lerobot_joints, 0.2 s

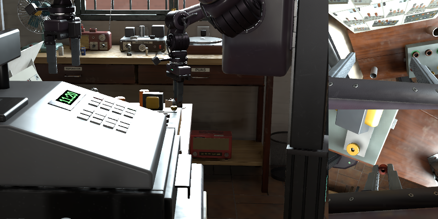R joints 97 72 -115 118 -73 -6 92, 380 -316 95, 0 1 -100, 67 -74 -1, 16. L joints -35 143 34 96 -70 38 134, 508 297 315, 0 0 -100, -2 -100 0, 110. Torso joints 806. Base. Camera -175 1540 561, 30 -92 -26, -95 -31 0
{"right_j1.pos": 97.4, "right_j2.pos": 72.3, "right_j3.pos": -114.6, "right_j4.pos": 118.0, "right_j5.pos": -73.2, "right_j6.pos": -5.9, "right_j7.pos": 92.2, "right_grip.pos": 15, "left_j1.pos": -35.4, "left_j2.pos": 142.8, "left_j3.pos": 34.2, "left_j4.pos": 95.8, "left_j5.pos": -69.9, "left_j6.pos": 38.5, "left_j7.pos": 133.5, "left_grip.pos": 100, "t1.pos": 805.9, "forward.pos": 0.0, "left.pos": 0.0, "turn_left.pos": 0.0}

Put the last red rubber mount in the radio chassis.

{"right_j1.pos": 98.5, "right_j2.pos": 65.4, "right_j3.pos": -114.1, "right_j4.pos": 121.9, "right_j5.pos": -74.0, "right_j6.pos": -5.3, "right_j7.pos": 93.9, "right_grip.pos": 6, "left_j1.pos": -35.8, "left_j2.pos": 142.5, "left_j3.pos": 34.2, "left_j4.pos": 96.0, "left_j5.pos": -69.6, "left_j6.pos": 38.0, "left_j7.pos": 133.8, "left_grip.pos": 100, "t1.pos": 809.6, "forward.pos": 0.0, "left.pos": 0.0, "turn_left.pos": 0.0}
